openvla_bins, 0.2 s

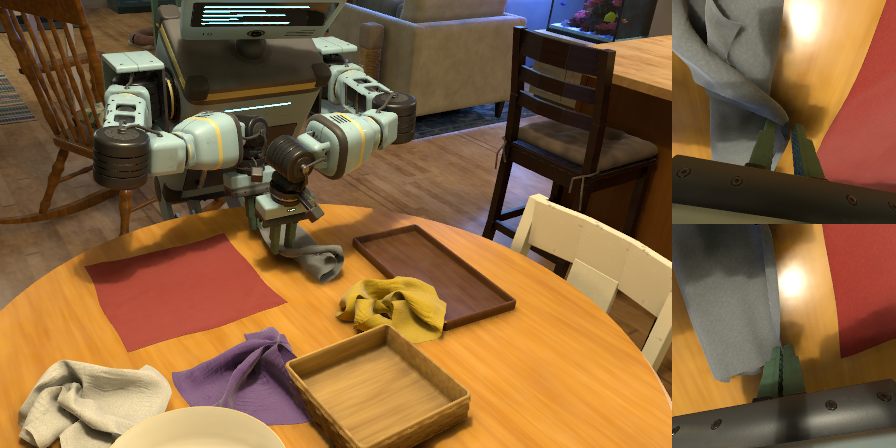R -181 -1 1478, 4 95 32, -86 20 -47, 2. L -112 44 1363, -13 80 58, -86 20 -46, 20. Base. Camera 717, 5 -88 -47

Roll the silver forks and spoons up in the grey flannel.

128 128 128 128 128 128 7 134 112 117 122 129 125 47 128 128 128
